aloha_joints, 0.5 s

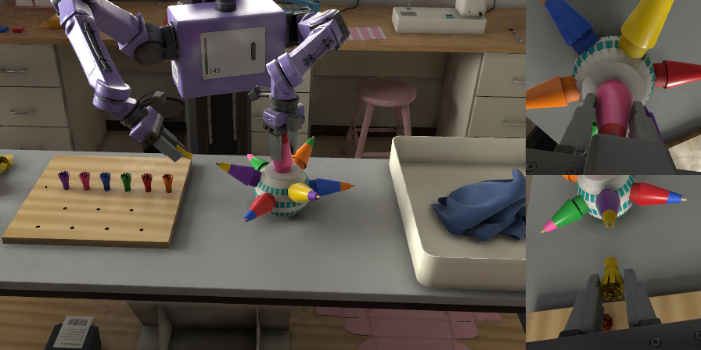R joints 157 42 3 105 19 -54 104, 516 -250 162, 20 65 -73, 95 -31 -1, 27. L joints 110 -1 67 48 86 107 -144, 603 0 167, 0 0 -100, 43 -90 0, 41. Torso joints 626. Base. Camera 1866 -440 940, -81 25 -53, 29 96 0
[1.927, -0.016, 1.178, 0.836, 1.503, 1.863, -2.520, 0.43, 2.741, 0.733, 0.060, 1.831, 0.335, -0.951, 1.808, 0.28, 0.626, 0.000, 0.000, 0.000]

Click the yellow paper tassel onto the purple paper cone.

[1.920, -0.018, 1.176, 0.831, 1.503, 1.860, -2.517, 0.37, 2.623, 0.730, 0.189, 1.813, 0.349, -0.859, 1.775, 0.25, 0.626, 0.000, 0.000, 0.000]
